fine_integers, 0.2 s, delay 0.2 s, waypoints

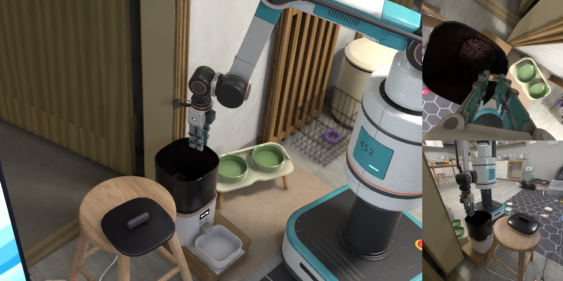R 388 -484 471, 0 0 -100, -89 -46 0, 22. Camera 1275 722 1851, -45 -58 -68, -82 57 6
38842,-48366,47128,26838,-16296,29,2174

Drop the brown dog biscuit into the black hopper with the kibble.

38818,-48375,47200,26839,-16295,27,4288
